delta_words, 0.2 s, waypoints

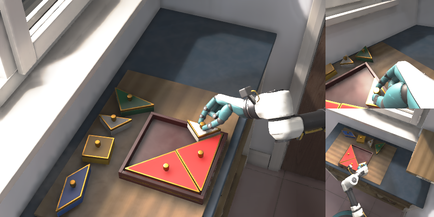R 118 1001 896, -68 68 -27, -35 2 94, 3, tips 15 34 124, 16 59 125, 7 45 63, -10 42 56, -22 41 51. Base. Camera 1084, 0 72 69, 100 0 0

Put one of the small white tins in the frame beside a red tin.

R right 2 down 6 close 3t502513496i502488496m500500500r499500500l500500500 B500500500
